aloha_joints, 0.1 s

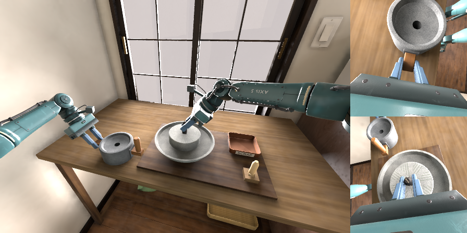R joints 104 17 -111 69 -44 51 -48, 570 32 121, 6 60 -80, 99 -10 0, 18. L joints 67 55 -59 57 104 -97 83, 517 397 36, -6 -52 -85, -99 13 0, 28. Torso joints 258. Base. Head 7 32. Camera 118 11 448, 84 11 -53, 13 -99 0
[1.169, 0.958, -1.030, 0.987, 1.811, -1.693, 1.445, 0.25, 1.809, 0.293, -1.944, 1.207, -0.768, 0.886, -0.840, 0.17, 0.258, 0.000, 0.000, 0.000, 0.128, 0.557]

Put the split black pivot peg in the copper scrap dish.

[1.162, 0.964, -1.029, 0.997, 1.812, -1.685, 1.446, 0.00, 1.835, 0.290, -1.958, 1.205, -0.741, 0.893, -0.844, 0.00, 0.259, 0.000, 0.000, 0.000, 0.129, 0.557]
